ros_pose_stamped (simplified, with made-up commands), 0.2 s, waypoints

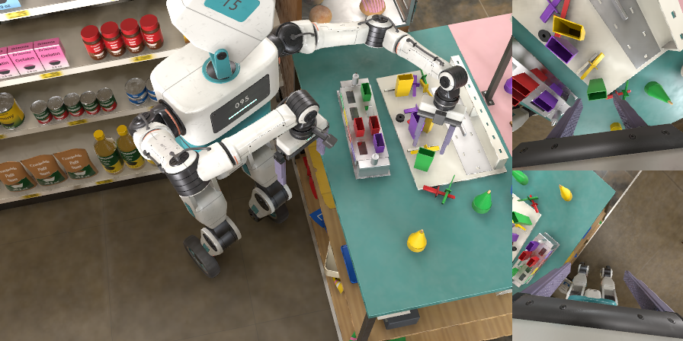R 373 14 367, 0 0 -100, 0 -100 0, 128. L 488 448 138, 12 -24 -96, 89 45 0, 74. Base. Camera 964 -540 1728, -42 29 -86, 64 76 -6
right_pose: {position: {x: 0.3728, y: 0.0140, z: 0.3669}, orientation: {x: 1.000, y: 0.000, z: 0.000, w: 0.000}}
right_gripper: {position: 0.1280}
left_pose: {position: {x: 0.4885, y: 0.4482, z: 0.1381}, orientation: {x: 0.519, y: 0.844, z: -0.071, w: 0.113}}
left_gripper: {position: 0.0735}
base: {forward: 0.0000, left: 0.0000, turn_left: 0.000}

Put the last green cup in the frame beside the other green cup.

right_pose: {position: {x: 0.3729, y: 0.0140, z: 0.3669}, orientation: {x: 1.000, y: 0.000, z: 0.000, w: 0.000}}
left_pose: {position: {x: 0.4899, y: 0.4464, z: 0.1231}, orientation: {x: 0.520, y: 0.844, z: -0.067, w: 0.112}}
